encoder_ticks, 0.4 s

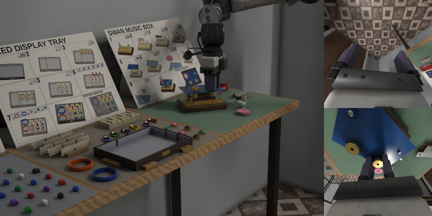R joints 39 78 -48 86 81 -81 114, 442 -601 83, 0 0 -100, -94 33 0, 24. L joints 88 10 -83 91 88 -97 81, 497 -47 232, 0 0 -100, 0 -100 0, 94. Torso joints 369. Base. Camera 1998 -544 479, -95 -14 -29, -14 99 -3
2487,2935,1507,3023,2970,1126,3345,24,3046,2158,1109,3080,3047,943,2967,94,369,0,0,2048

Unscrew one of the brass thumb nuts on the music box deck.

2487,2936,1507,3024,2971,1126,2733,0,3046,2157,1109,3080,3047,943,2967,94,369,0,0,2048
